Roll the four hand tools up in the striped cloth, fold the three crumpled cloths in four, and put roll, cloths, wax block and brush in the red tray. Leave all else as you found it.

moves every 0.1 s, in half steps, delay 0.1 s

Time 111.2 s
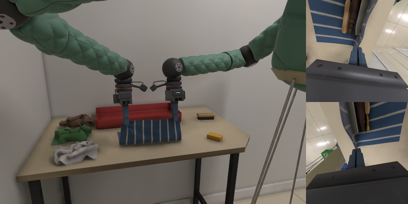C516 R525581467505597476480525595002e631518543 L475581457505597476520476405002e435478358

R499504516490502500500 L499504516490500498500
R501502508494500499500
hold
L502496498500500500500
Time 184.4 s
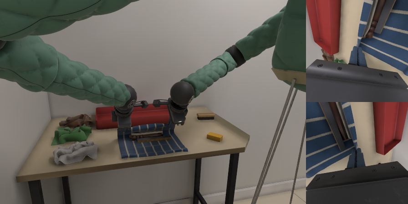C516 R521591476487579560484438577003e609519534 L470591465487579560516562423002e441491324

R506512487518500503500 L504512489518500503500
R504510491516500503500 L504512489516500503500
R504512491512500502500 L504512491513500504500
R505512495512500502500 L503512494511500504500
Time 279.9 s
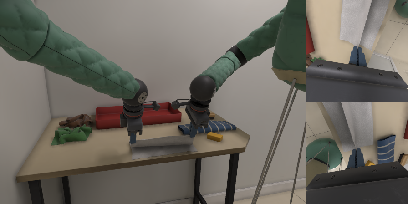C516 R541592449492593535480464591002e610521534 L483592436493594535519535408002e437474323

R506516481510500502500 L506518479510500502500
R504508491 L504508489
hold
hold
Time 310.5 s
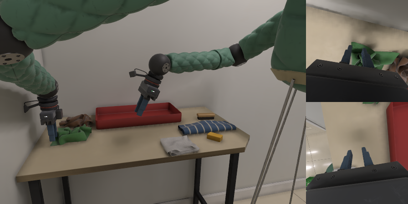C516 R486572466459591491471496596030e615517538 L398597460500600500479500598030e439492349

hold
hold
L504494501
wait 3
L500504498
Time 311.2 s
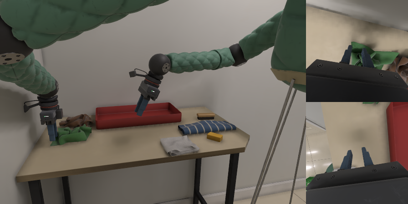C516 R486572466459591491471496596030e615517539 L398597460500600500479500598030e439492349

L498512498500500500497
L498514498
L500512498
L502510498
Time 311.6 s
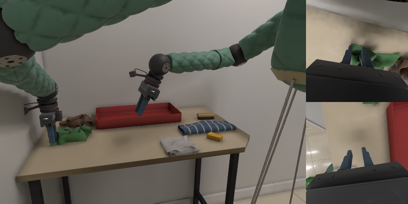C516 R486572466459591491471496596030e615517538 L398600460500600500479500598027e439494350

L502506498
L502504498
L502502498
hold
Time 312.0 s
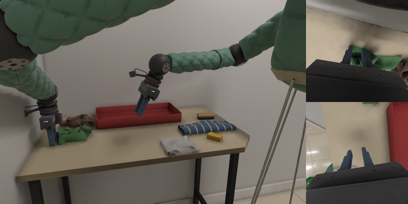C516 R486572466459591491471496596030e615517538 L397603459500600500479500598027e440495351

hold
L504498499500500500497
hold
hold
L502498498500500500497
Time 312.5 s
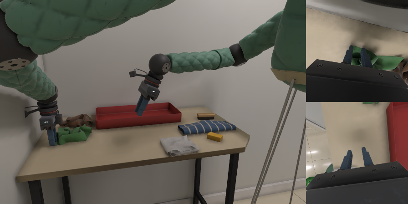C516 R486572466459591491471496596030e615517538 L398603459500600500479500598024e440495350

hold
hold
L502498500500500502497
hold
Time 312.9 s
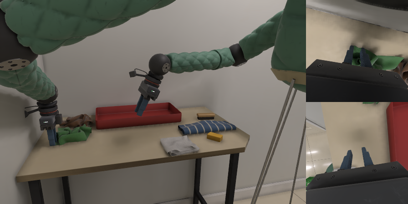C516 R486572466459591491471496596030e615517538 L397603459500600500479500598018e440495350

L502498498
L502498498500500500497
hold
L504498499
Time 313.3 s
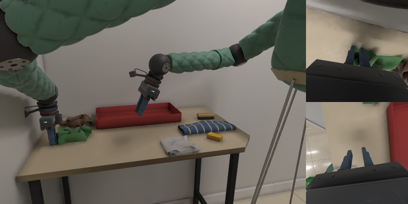C516 R486572466459591491471496596030e615517538 L397603459500600500479500598015e440495350

L504498499500500500497
hold
L502498498500500500494
L503498496500500500494
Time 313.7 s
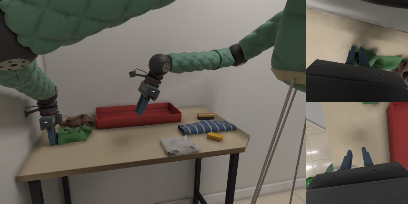C516 R486572466459591491471496596030e615517538 L398603459500600500479500598004e440495350

L503498496500500500495
hold
hold
hold
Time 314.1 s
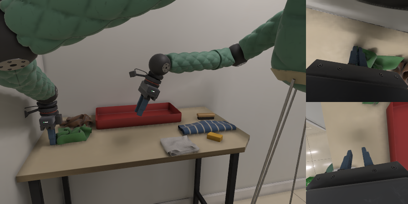C516 R486572466459591491471496596030e615517538 L398603459500600500479500598002e440495350

hold
hold
L505488495
L505478493
L505464493e497490504
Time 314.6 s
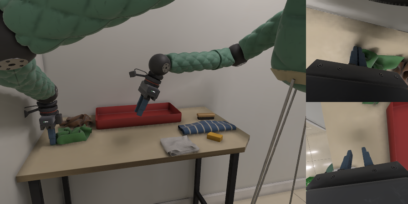C516 R486572466459591491471496596030e615517538 L398601458500600500479500598002e439494348

L510454492e493484503
L512452488
L513452482
L516450477
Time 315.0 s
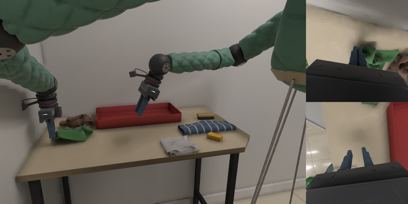C516 R486572466459591491471496596030e615517539 L400592455500600500479500598002e438489343

L521450471
L523452472
L521452471
L521452471
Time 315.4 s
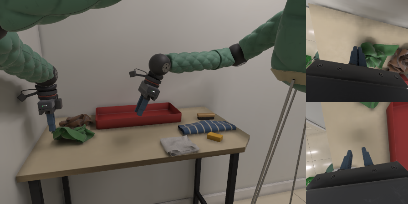C516 R486572466459591491471496596030e615517539 L404582449500600500479500598002e437484333

L522452469e498478479
L524460466
L526468460
L529480454
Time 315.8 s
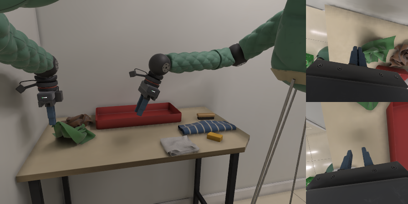C516 R486572466459591491471496596030e615517539 L409573442500600500479500598002e438478324

L530486448
L530492448
L530492448
L532492449
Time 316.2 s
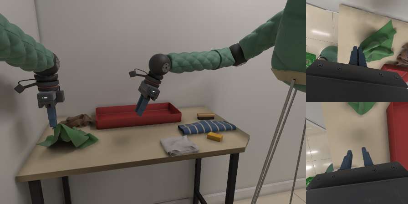C516 R486572466459591491471496596030e615517539 L415572430500600500479500598002e440475312

L531492453
L526492460
L517492471
L509494485
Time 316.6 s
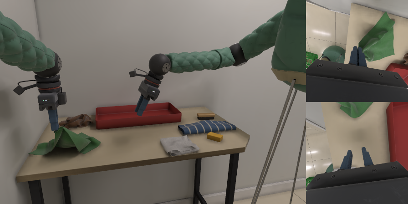C516 R486572466459591491471496596030e615517539 L420571422500600500479500598002e443472304

L505496495
hold
hold
hold
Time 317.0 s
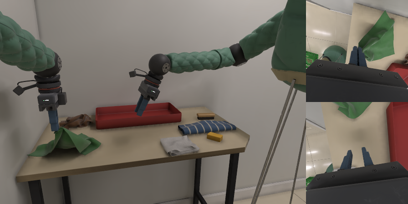C516 R486572466459591491471496596030e615517539 L420571421500600500479500598002e443472304

R494500491500502498503 L498492502500502500500
R479504482501502496505 L491488503500506500500
R465508471499502494500 L487484506500510500500e493498519
R453512465499504494503 L482480509500512502500
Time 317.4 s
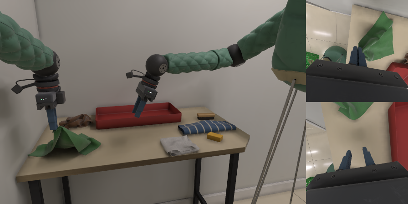C516 R481574462461592492472497596035e609518535 L418569422501600500483500599002e442471304

R450514463501504492500 L480478511500514502500
R454512463501504492500 L480478509500514500500
R454510461501504492500 L482478509500514500500
R454512461501504492505e430500451 L484478509500514500500
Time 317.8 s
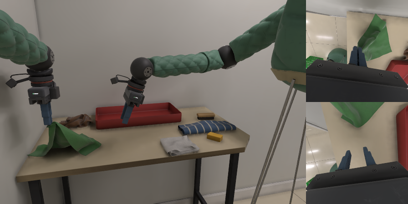C516 R469578454467594493475498597038e595519526 L413565424500600500494500600002e441470306

R452512461499502494500e428498448 L482476509500514500500
R452510463499502494500 L480478509500512500500
R452510463501504492500 L484482507500510502500
R454510463501504492500 L491486504500508502500
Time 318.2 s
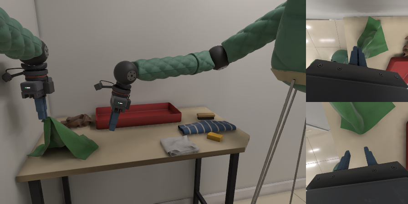C516 R458581446473596494477500597043e581519515 L408561426500600500503500600002e441470308

R463508471501504494500
R475504479501502496503 L502494500
R490500490
hold
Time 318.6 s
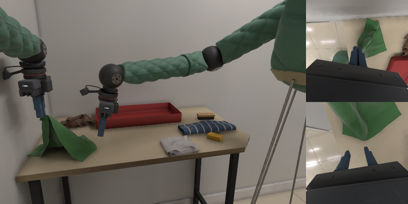C516 R451583441477597495479500598043e574519508 L407561426500600500505500600002e441470308

hold
hold
L502498498
hold
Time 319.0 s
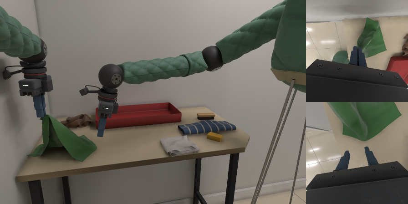C516 R452583441476597495479500598046e574519508 L408561426500600500505500600002e441470308

hold
hold
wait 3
R504496501
hold
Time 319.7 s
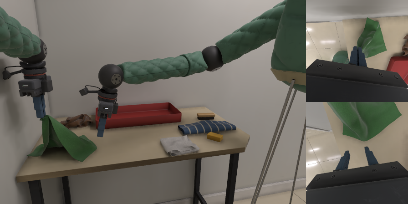C516 R452583441476597495479500598046e574519508 L407561426500600500505500600002e441470308

hold
R492506490499512494495
R479518480500522488490
R474524473500524488500
R476524477500524488493e453500435
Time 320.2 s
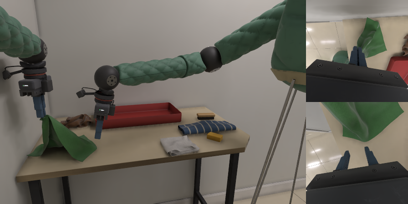C516 R449585439481598496487501599039e570520503 L408561426500600500505500600002e441470308

R476522477499526486500e452498430
R476520477499526486496
R478522478500524488500
R477520480500522488500
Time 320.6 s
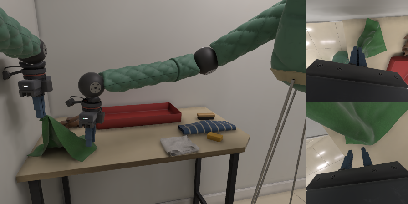C516 R442592433492600499509502600028e560520487 L407561426500600500505500600002e441470308

R482522485499518492500
R490526490501512494500
R493528495503510496500
R493524495502508498500e470486454
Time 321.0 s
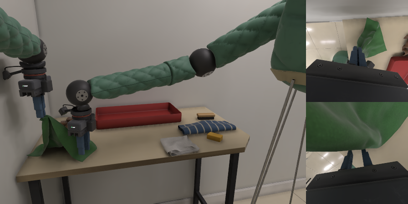C516 R438598430499600499521501598028e555521477 L407561426500600500505500600002e441470308

R496518497500504498500e472478466
R500508500e478480478
R504506501e483486481
R502502500e484488477
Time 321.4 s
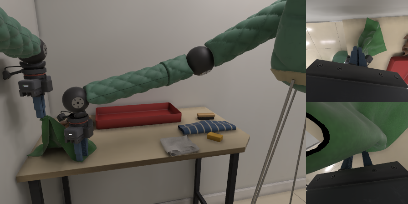C516 R437603430500600500524500597028e552517476 L407561426500600500505500600002e441470308

Re486492475
hold
hold
R504502501500500500497
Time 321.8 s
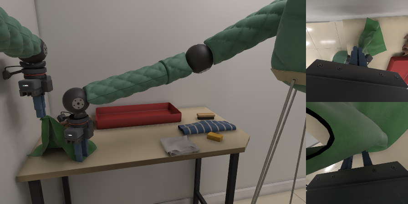C516 R437603430500600500524500597028e552516476 L408561426500600500505500600002e441470308

hold
R504500499500500502497
hold
R504502499500500500500
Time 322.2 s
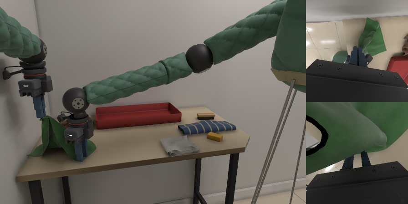C516 R437603430500600500524500597022e552516477 L407561426500600500505500600002e441470309

hold
R504500499500500500497
R504502499500500500496
hold
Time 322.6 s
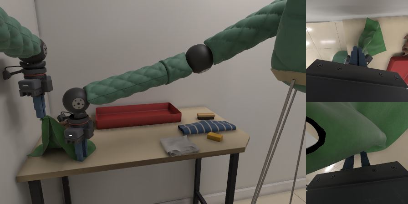C516 R437603430500600500524500597020e552516476 L407561426500600500505500600002e441470308

hold
R502500498500500500497
R502500498500500500508
hold
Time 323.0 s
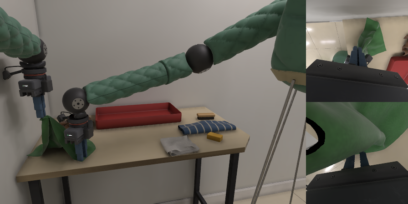C516 R437603430500600500524500597017e552516476 L407561426500600500505500600002e441470308

R504502499500500500497
hold
hold
hold
R504500499500500500493
